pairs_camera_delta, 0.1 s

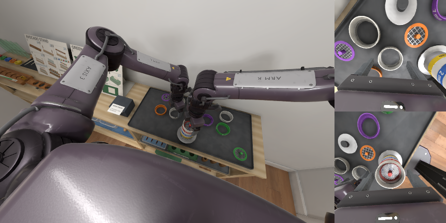R 122 67 579, 0 53 85, 16 83 -53, 95. L 55 -10 730, 0 54 84, 42 77 -49, 95. Base. Camera 671, 0 -53 -85

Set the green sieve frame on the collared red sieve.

R: position x=+0 y=-2 z=-4 rotation rx=+0.0 ry=-0.1 rz=+0.0 | L: position x=+0 y=+0 z=+0 | base forward=+0 left=+0 turn_left=+0.0
